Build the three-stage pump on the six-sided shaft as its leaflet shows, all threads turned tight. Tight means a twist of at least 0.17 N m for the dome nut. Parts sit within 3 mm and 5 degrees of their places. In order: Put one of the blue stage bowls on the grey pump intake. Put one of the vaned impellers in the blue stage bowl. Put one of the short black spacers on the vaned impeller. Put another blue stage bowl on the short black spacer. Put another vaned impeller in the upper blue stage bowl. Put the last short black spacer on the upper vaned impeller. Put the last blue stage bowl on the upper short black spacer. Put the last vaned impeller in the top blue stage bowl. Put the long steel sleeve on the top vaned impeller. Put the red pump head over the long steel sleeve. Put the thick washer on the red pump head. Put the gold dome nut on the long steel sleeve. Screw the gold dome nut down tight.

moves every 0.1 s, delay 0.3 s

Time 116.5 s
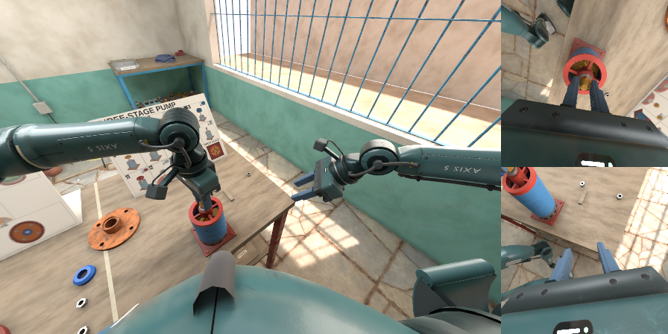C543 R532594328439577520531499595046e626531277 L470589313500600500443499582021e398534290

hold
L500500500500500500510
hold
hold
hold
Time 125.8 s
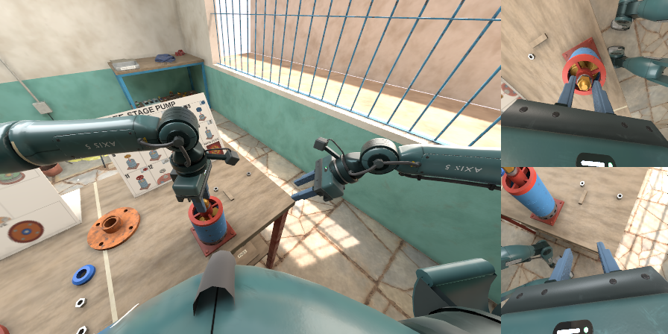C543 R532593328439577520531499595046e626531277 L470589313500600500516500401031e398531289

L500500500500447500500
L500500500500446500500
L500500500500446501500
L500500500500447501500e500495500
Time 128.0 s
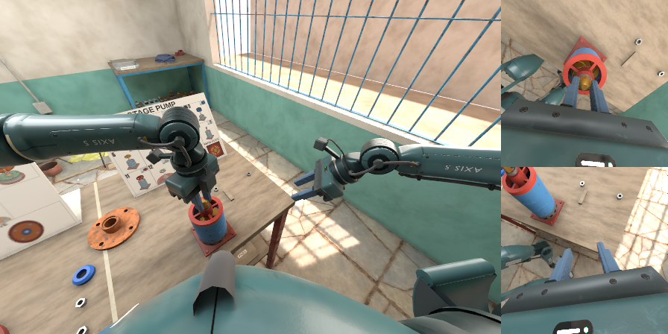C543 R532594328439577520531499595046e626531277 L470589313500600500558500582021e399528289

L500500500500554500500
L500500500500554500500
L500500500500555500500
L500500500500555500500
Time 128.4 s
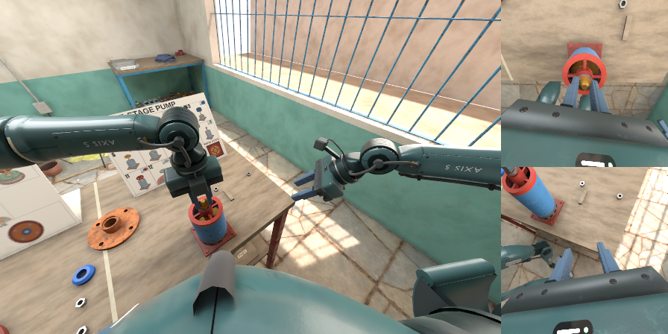C543 R532594328439577520531499595046e626531277 L470589313500600500597500525021e399529289

L500500500500554500500
L500500500500554500500
L500500500500554500500e500500500
L500500500500554500500
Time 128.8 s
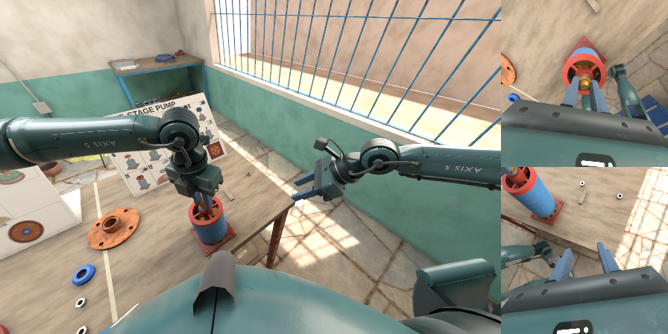C543 R532594328439577520531499595046e626531277 L470589313500600500585500447021e398531289

L500500500499554500500
L500500500499554500500
L500500500500554499500
L500500500500554499500e501501500
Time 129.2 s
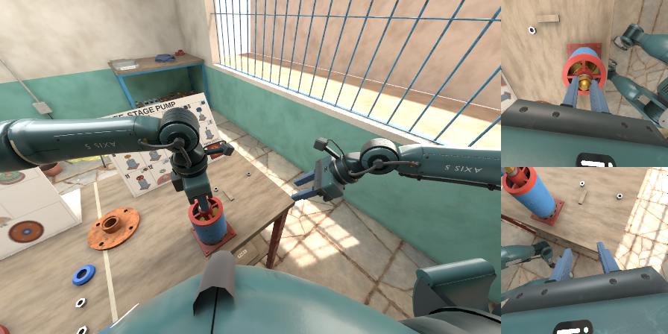C543 R532594328439577520531499595046e626531277 L470589313500600500520501402021e398531290

L500500500499554500500
L500500500499554500500
L500500500500554500500
L500500500500553500500
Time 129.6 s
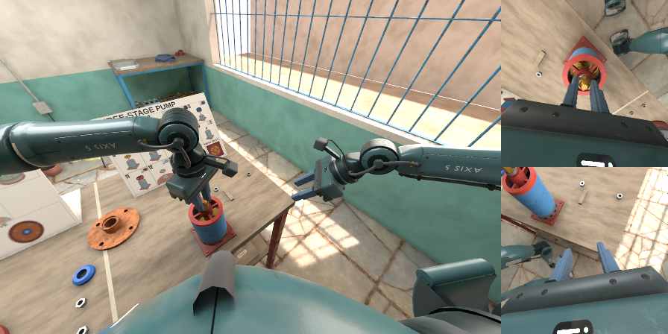C543 R532594328439577520531499595046e626531277 L470589313500600500443500418021e398532289

L500500500500544500500e500499500
L500500500500532500500
L500500500500520500500
L500500500500512500500
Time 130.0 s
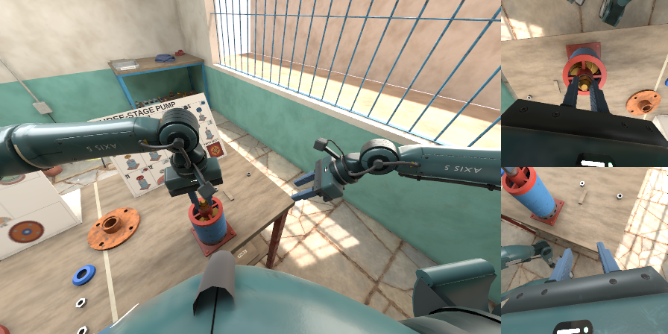C543 R532594328439577520531499595046e626531277 L470589313500600500402500483021e398533289

L500500500500509500500
L500500500500508500500
L500500500500508500500
L500500500500507500500
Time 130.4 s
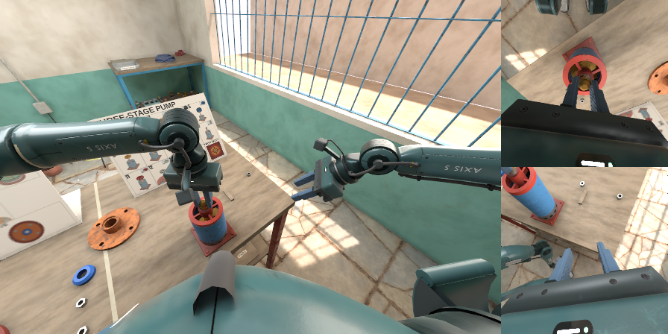C543 R532594328439577520531499595046e626531277 L470589313500600500401500510021e398533289

L500500500500506500500
L500500500500504500500
L500500500500503500500
L500500500500503500500
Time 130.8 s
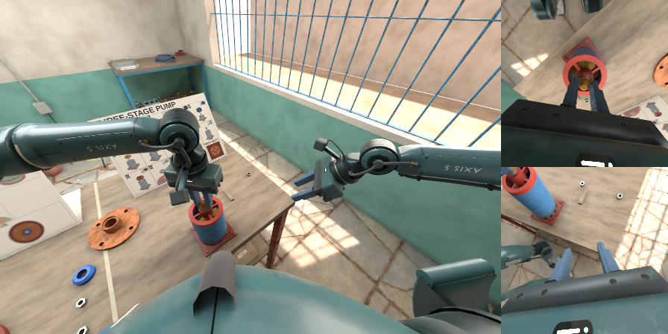C543 R532594328439577520531499595046e626531277 L470589313500600500402500521021e398533289

L500500500500503500500
L500500500500503500500
L500500500500504500500
L500500500500504500500
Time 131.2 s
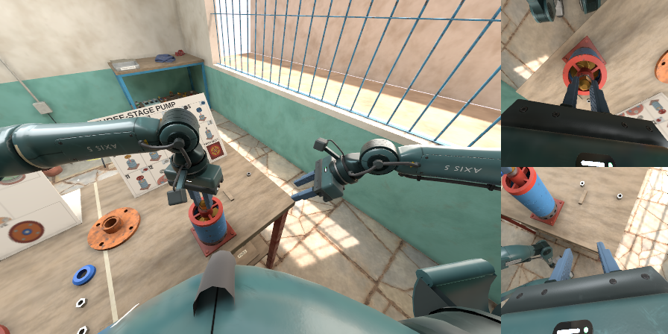C543 R532594328439577520531499595046e626531277 L470589313500600500403500525021e398533289

L500500500500503500500
L500500500500503500500
L500500500500504500500
L500500500500504500500
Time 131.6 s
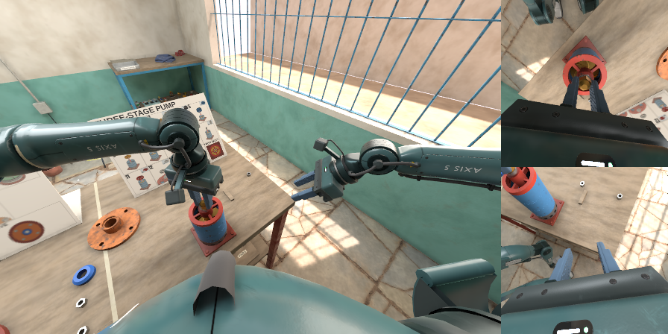C543 R532594328439577520531499595046e626531277 L470589313500600500404500528021e398533290

L500500500500503500500
L500500500500499500500
hold
hold
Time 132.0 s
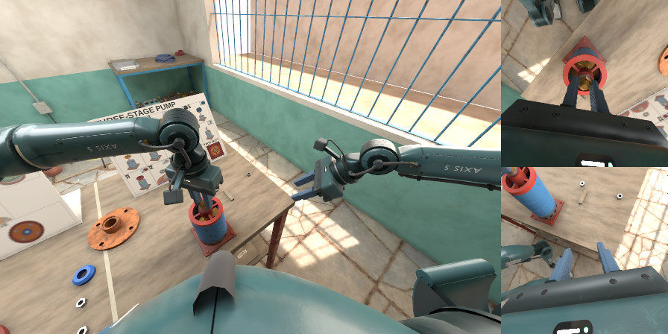C543 R532594328439577520531499595046e626531277 L470589313500600500405500532021e398533290

hold
hold
L500500500500500500515
L500499500
L500493500
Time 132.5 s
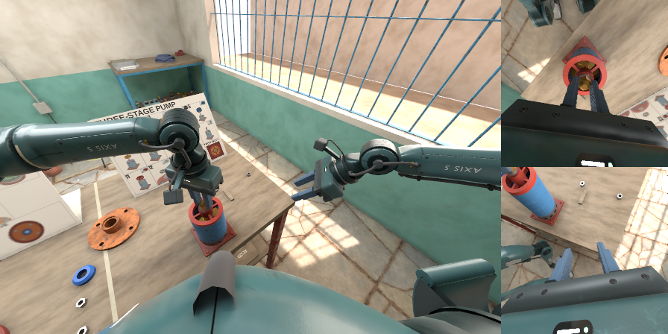C543 R532594328439577520531499595046e626531277 L470589313500600500405500531021e398533290

L499486499
L496475494
L492467487
L485471474
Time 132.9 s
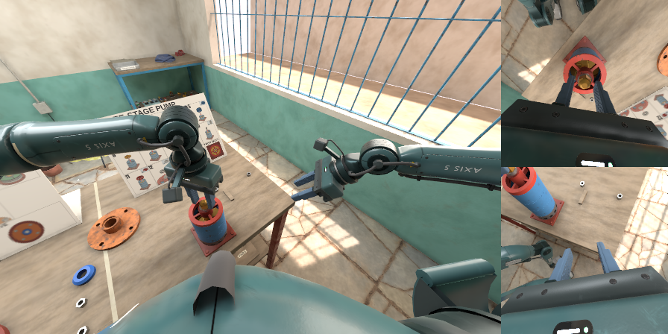C543 R532594328439577520531499595046e626531277 L470586313500600500405500531036e398532289

L478480463
L475486459
L478488462
L484492473
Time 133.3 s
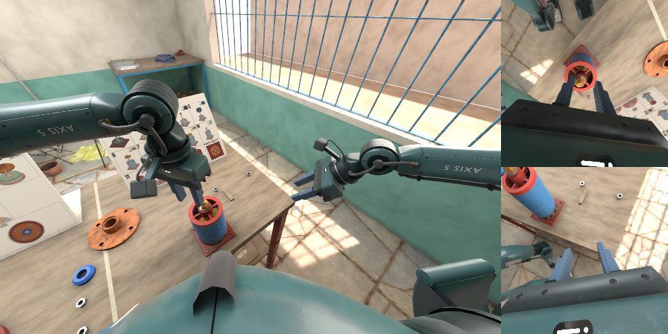C543 R532594328439576520531499595046e626531277 L464574302500600501405500531036e391527283

L490495483
L495498492
hold
hold
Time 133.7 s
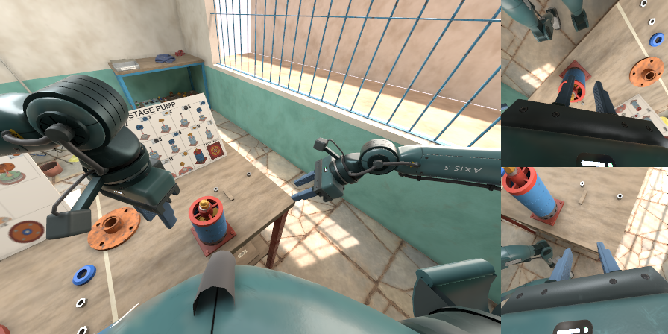C543 R532594328439576520531499595046e626531277 L456570290500600501405500531036e383525274

hold
hold
hold
hold
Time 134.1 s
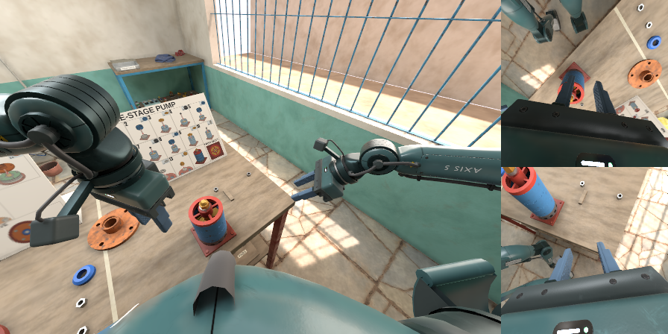C543 R532594328439577520531499595046e626531277 L456570289500600500405500531036e383525274

hold
hold
hold
hold
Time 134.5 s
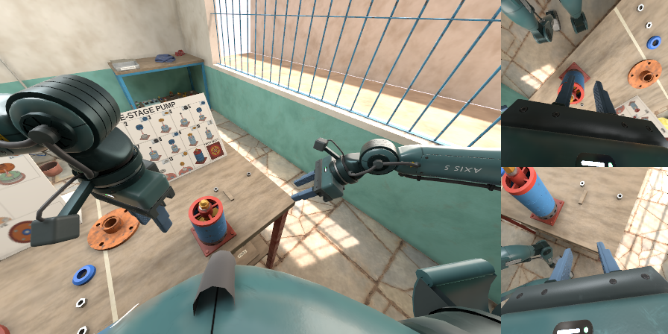C543 R532594328439577520531499595046e626531277 L456570289500600500405500531036e383525274

done
